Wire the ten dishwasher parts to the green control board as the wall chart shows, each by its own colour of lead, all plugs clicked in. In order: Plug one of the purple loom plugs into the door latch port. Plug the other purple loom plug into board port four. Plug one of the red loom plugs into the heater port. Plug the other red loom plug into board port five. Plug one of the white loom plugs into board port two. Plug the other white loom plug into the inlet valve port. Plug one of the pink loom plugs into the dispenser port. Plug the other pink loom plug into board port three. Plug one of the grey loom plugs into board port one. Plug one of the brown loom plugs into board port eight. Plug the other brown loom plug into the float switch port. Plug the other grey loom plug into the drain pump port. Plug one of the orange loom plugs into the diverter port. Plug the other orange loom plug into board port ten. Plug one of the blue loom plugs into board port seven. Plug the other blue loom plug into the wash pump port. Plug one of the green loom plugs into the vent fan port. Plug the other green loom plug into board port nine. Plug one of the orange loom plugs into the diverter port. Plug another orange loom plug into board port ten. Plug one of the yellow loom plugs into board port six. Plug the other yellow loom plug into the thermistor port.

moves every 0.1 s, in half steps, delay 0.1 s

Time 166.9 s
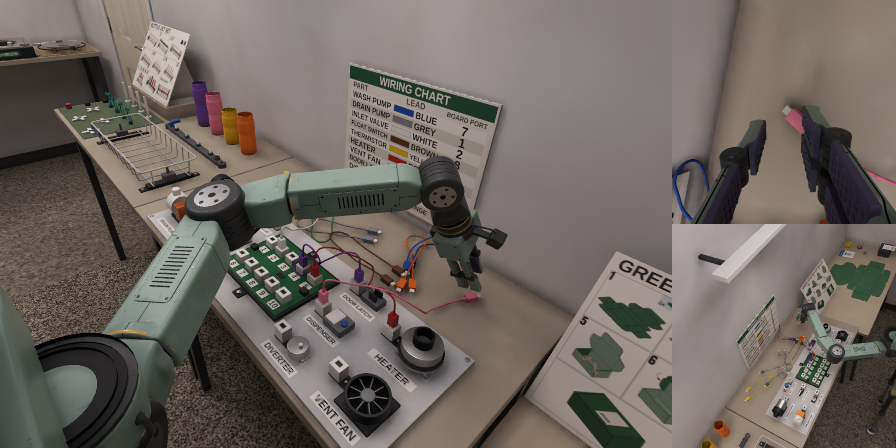C535 R565633395546588511440540431030e448595386

R500500500549592511500
R500498500549594511500
R500500500548592513500
R500500500548592513500
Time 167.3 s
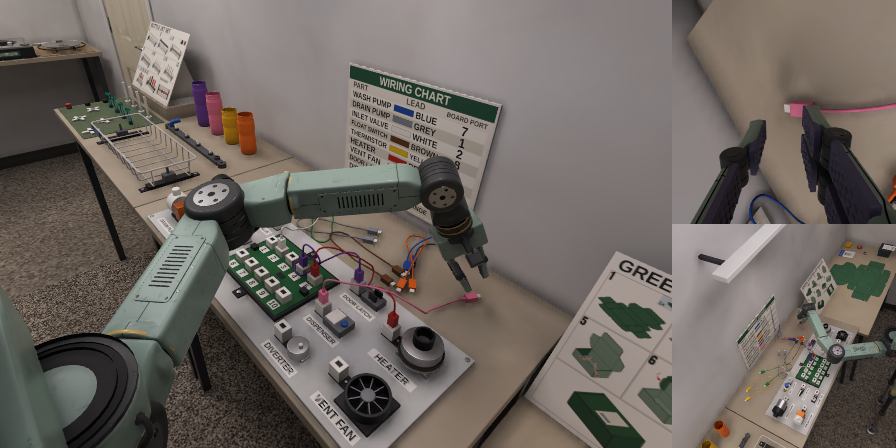C535 R565633395546588511411546497030e447594386

R500500500549592511500
R500500500547590510500
R500500500549592511500
R500500500548592513500
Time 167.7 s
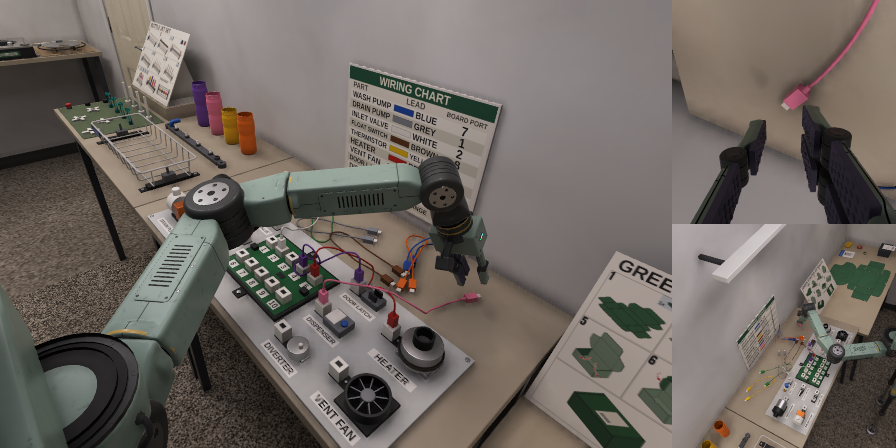C535 R565633396546588511429528565030e447594386

R500500500543586511500e500504500
R500500500529556507500
R500500500
hold
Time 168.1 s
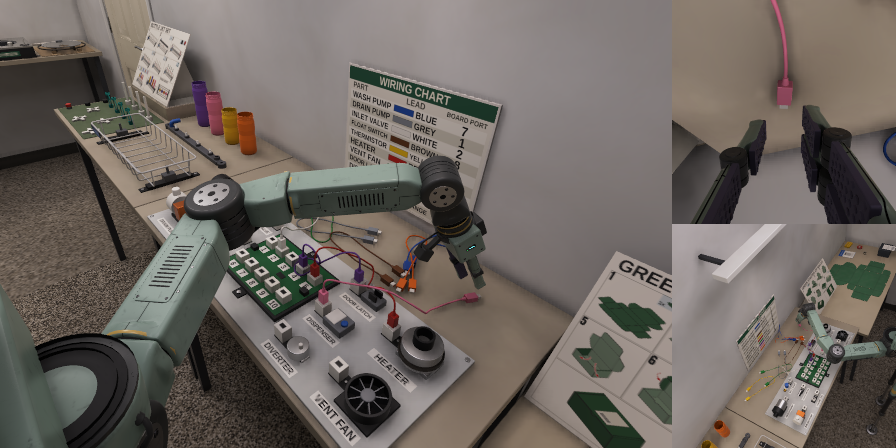C535 R565633395546588511476500597030e448594386

hold
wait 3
R498498499
hold
hold
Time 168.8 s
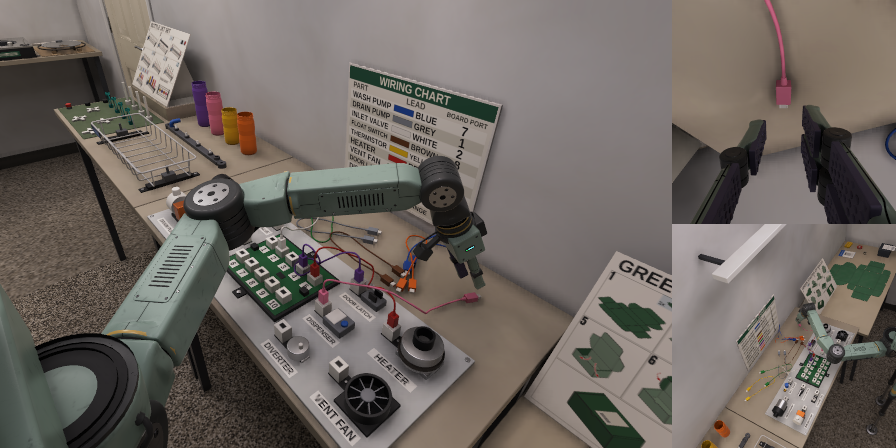C535 R564633395546588511476500597030e447594386

hold
R502538501
R504570501
R503574500500502500500
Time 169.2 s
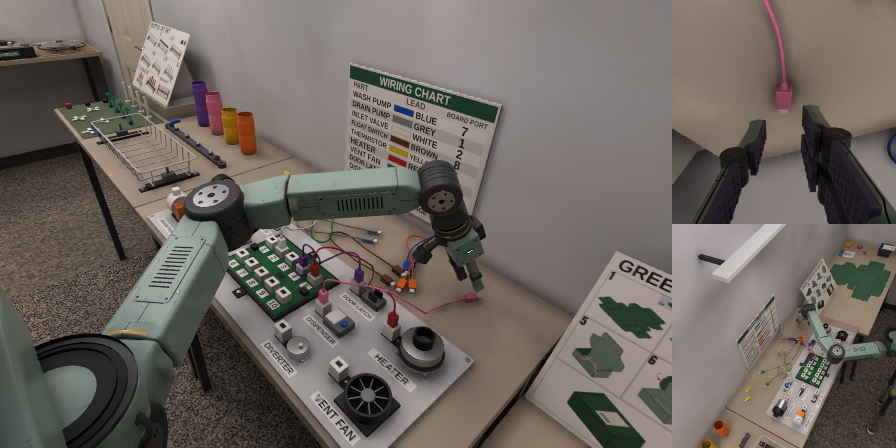C535 R564637395545588511476500597030e447595386

R500546500
R497520500
hold
hold
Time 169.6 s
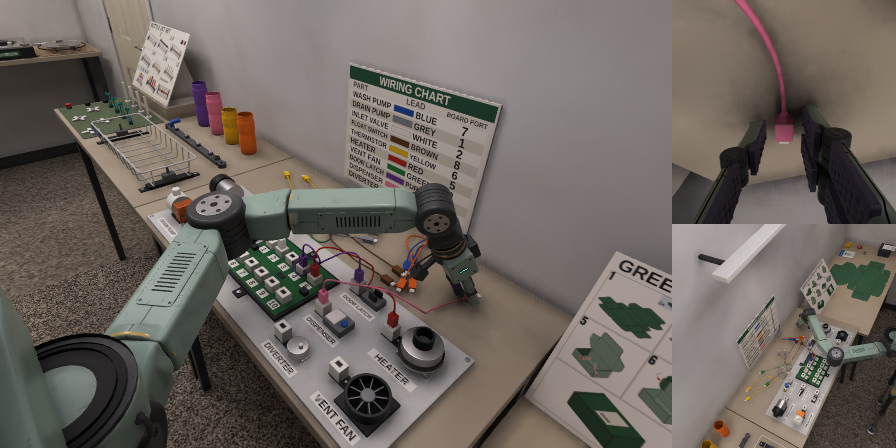C535 R565645395546588511477500597030e447600387

R500506500500500500470
hold
hold
hold
hold
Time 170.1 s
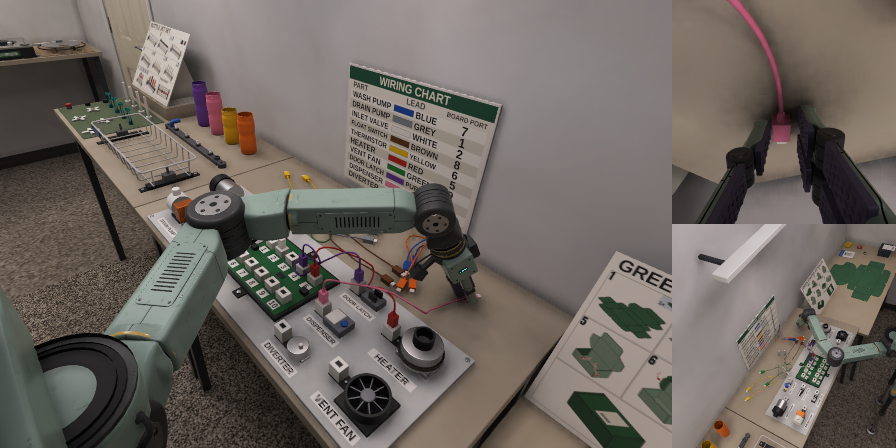C535 R565645396546588512477499597019e446600387

hold
R501498498497500503500
R503466500495500514500
R504432501493500523500
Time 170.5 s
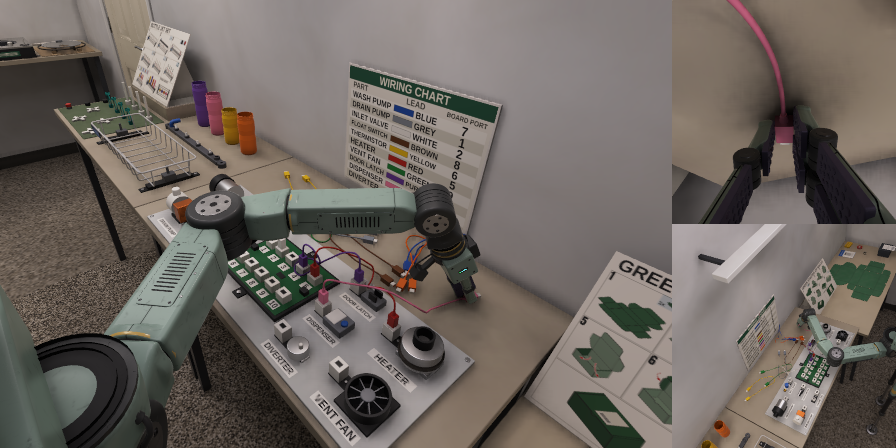C535 R565645396545589511477500597015e449598386

R504438498495500517500
R501474498
R500498500
hold
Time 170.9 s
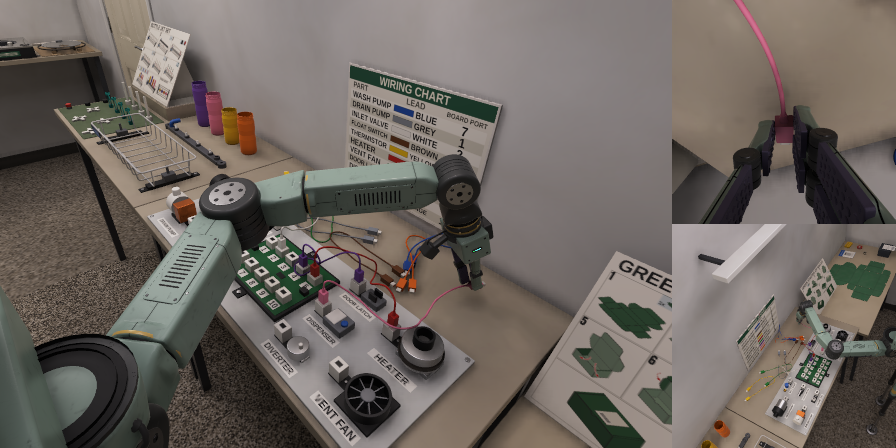C535 R565636396536593508477500597015e454592384

hold
hold
hold
hold
R500456500
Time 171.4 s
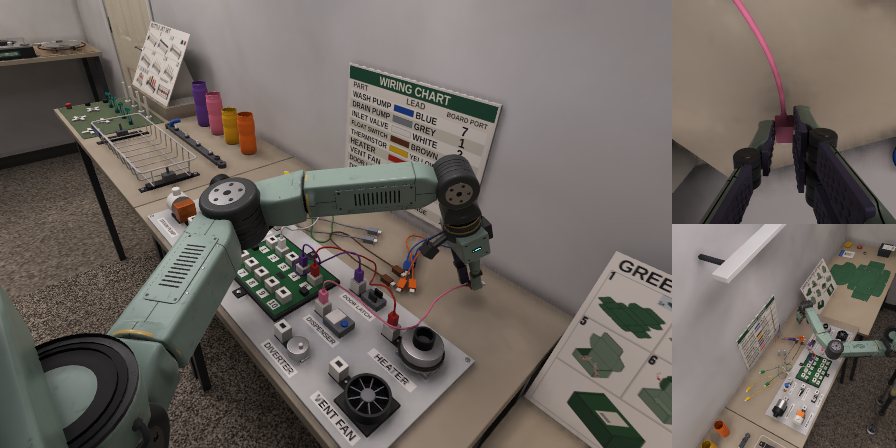C535 R565636396536593508477500597015e454592384

R500412500
R500382500
R500386500500500503500
R500388500
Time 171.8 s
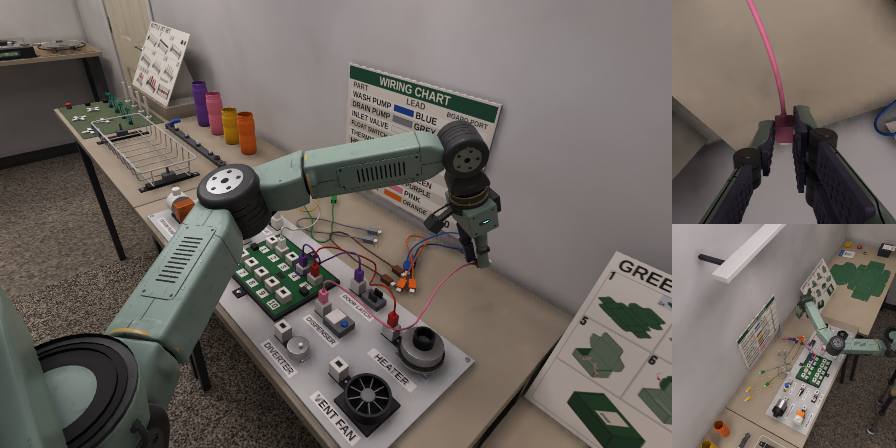C535 R565615396536593508477500597015e457582381

R501392498
R500390500
R500396500
R500434500
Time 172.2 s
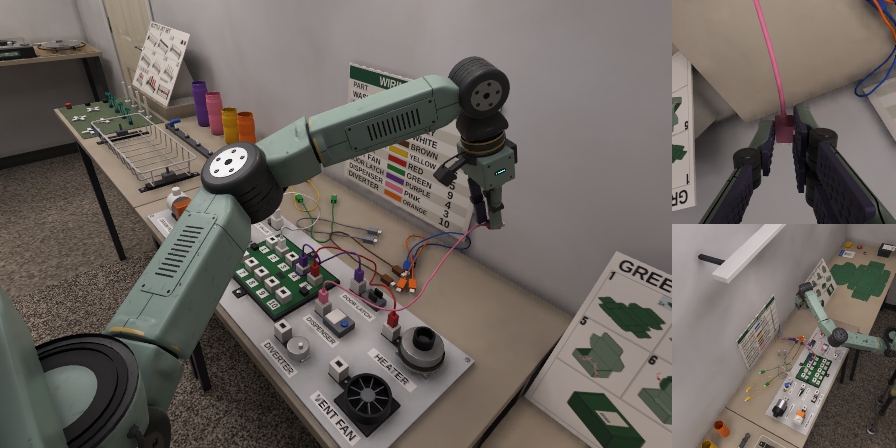C535 R565593396535593508477500597015e462572376

R500476500
R502500501
hold
hold
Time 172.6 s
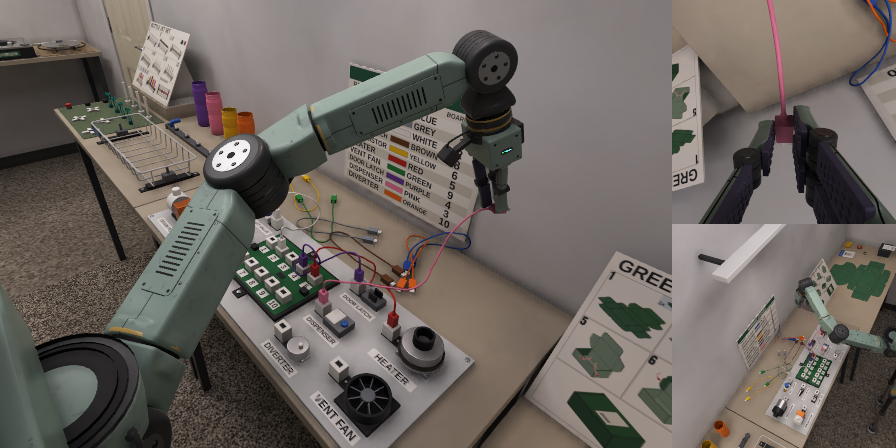C535 R565590395535593508477500597015e463570375

hold
B499501500
B497505500
B495510500
B492516500
B490521500
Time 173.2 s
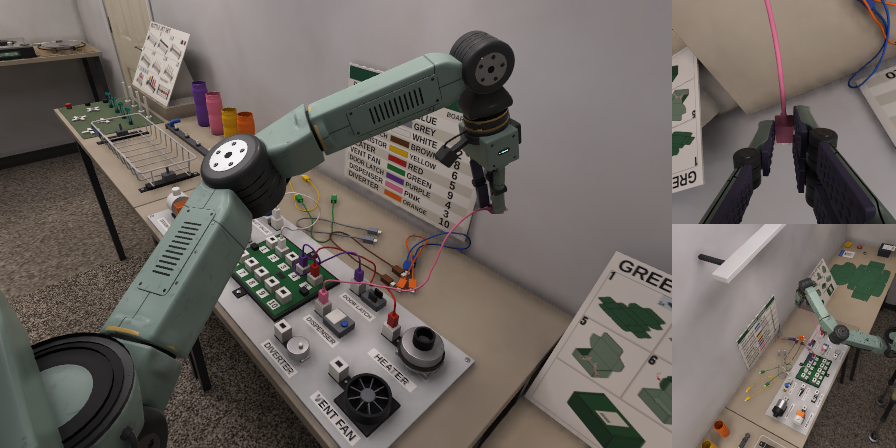C535 R563590396535593508477500597015e459570376

B487527500
B485531500
B484534500
B482537500
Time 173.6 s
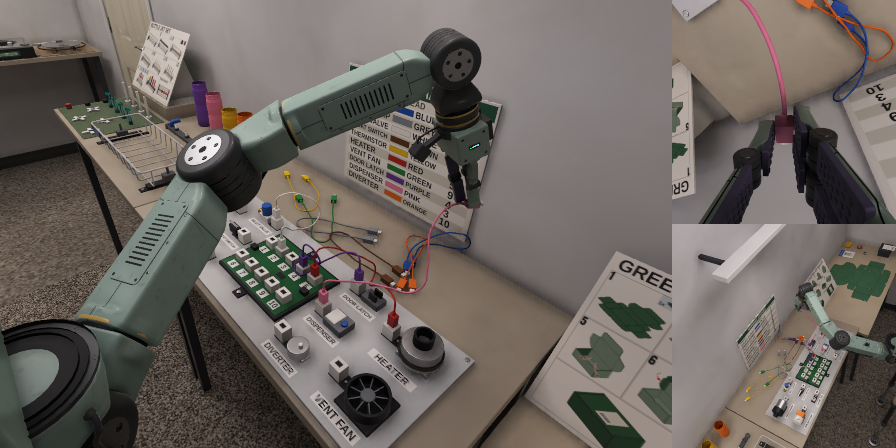C535 R553590401535593508477500597015e450570380

B480540500
B479543501
B478545501
B479545500
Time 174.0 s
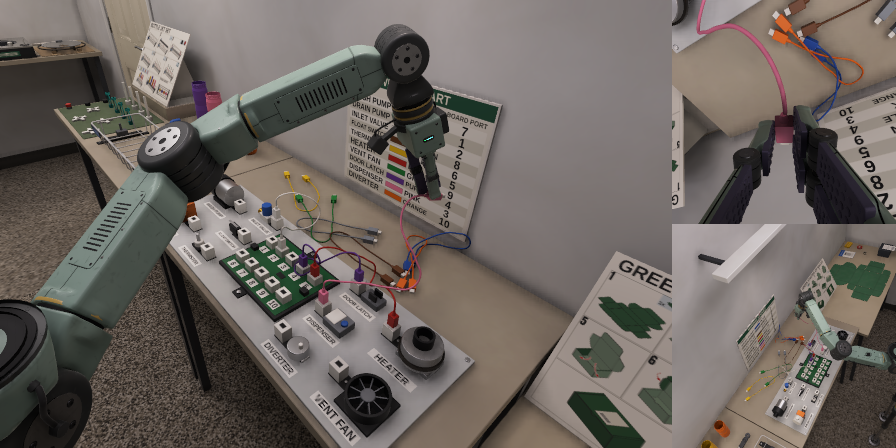C535 R533590409535593509477500597015e429570389

B479544500
B478545500
B479543500
B480541500
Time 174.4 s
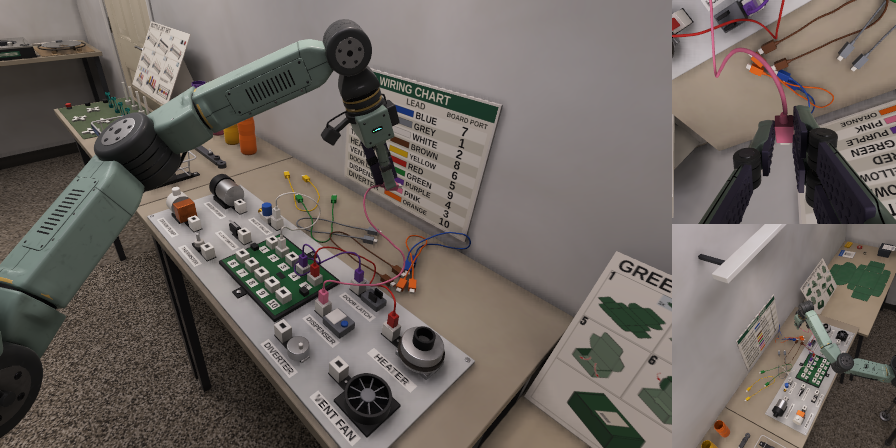C535 R517590416535593508477500597015e415570395

B482538500
B482536500
B484532500
B486528501
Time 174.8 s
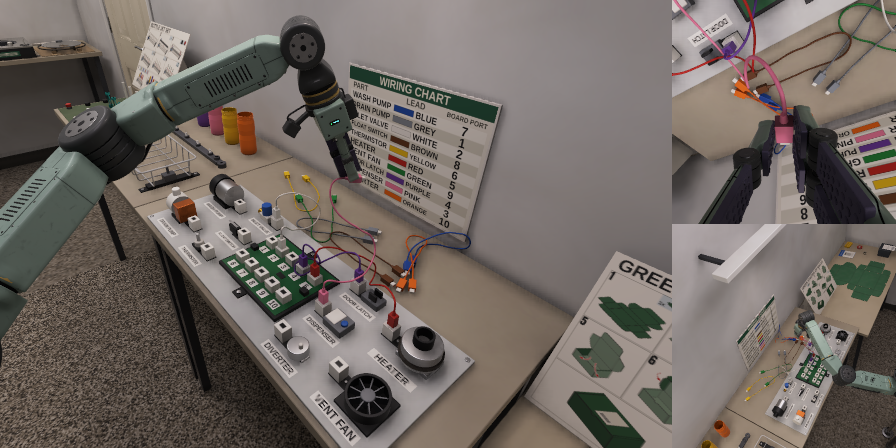C535 R500590423535593508477500597015e398570402

B489523500
B492518500
B494512500
B497507500
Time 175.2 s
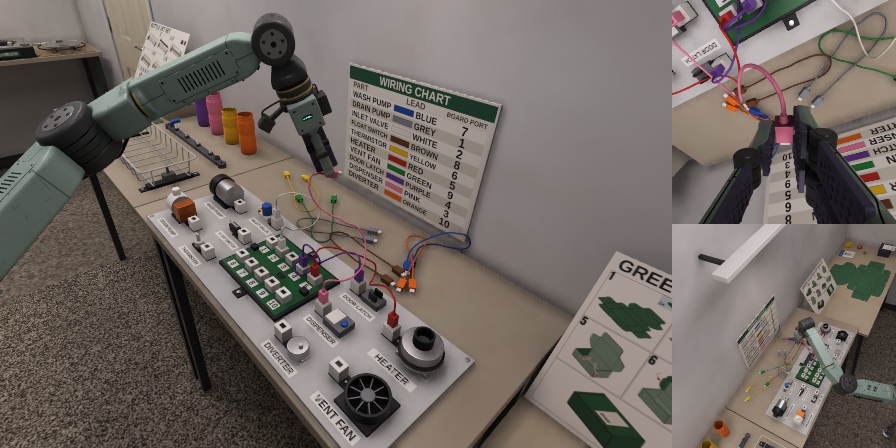C535 R490590427535593508477500597015e388570406

hold
hold
hold
hold
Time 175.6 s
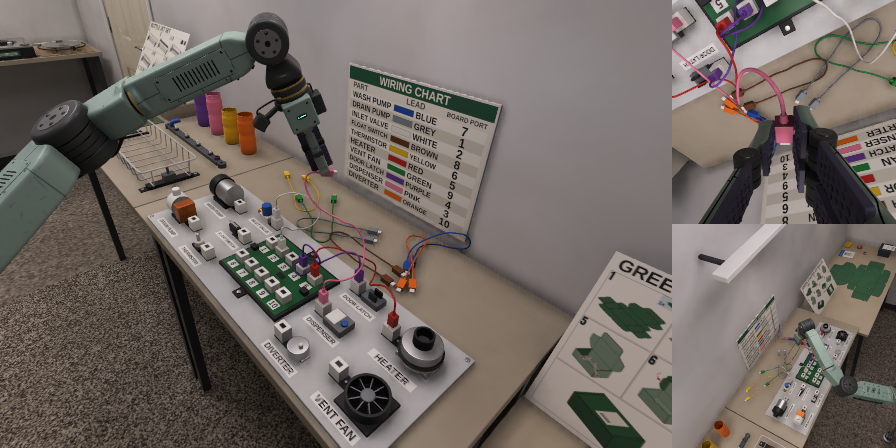C535 R488590428535593508477500597015e386570407

hold
hold
hold
R500500500484460497500e507516504
R500500500468418494500
